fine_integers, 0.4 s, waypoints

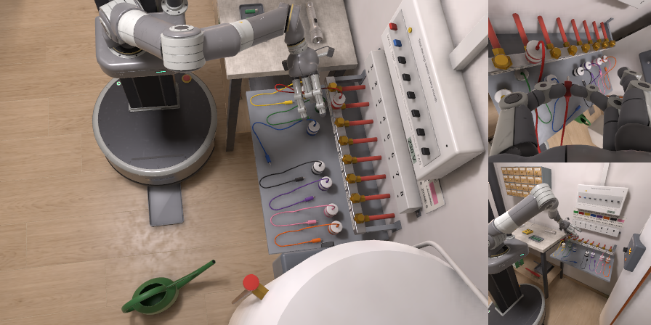R 309 588 212, 61 36 -70, 79 -36 50, 6, tips 0 -18 157, 30 95 177, 0 11 161, -30 95 176. Base. Camera 955 190 1597, -30 9 -95, 11 99 6
30925,58846,21241,22235,17246,11636,624,0,-1847,15726,3034,9453,17651,0,1107,16060,-3034,9501,17592,0,0,0

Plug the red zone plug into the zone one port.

26075,63662,24995,17005,20490,13891,0,0,-58,14615,3034,9371,17640,0,-1892,13747,-3034,9529,17580,-1,0,-1
